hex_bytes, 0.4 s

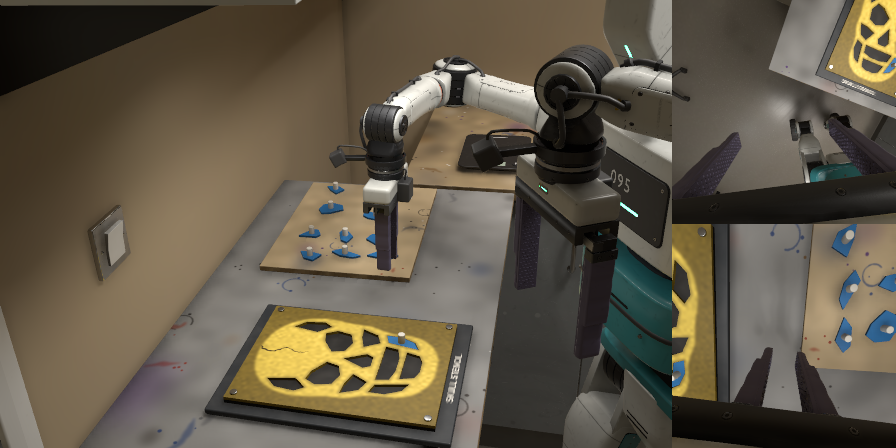R 54 708 1221, -1 100 -1, 32 1 95, 34. L 214 490 713, 0 100 0, -24 0 97, 128. Base. Camera 779, -3 46 89, 100 6 0

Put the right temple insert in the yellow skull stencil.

974C028208067EA5C5BCC800800800800800800000800800800
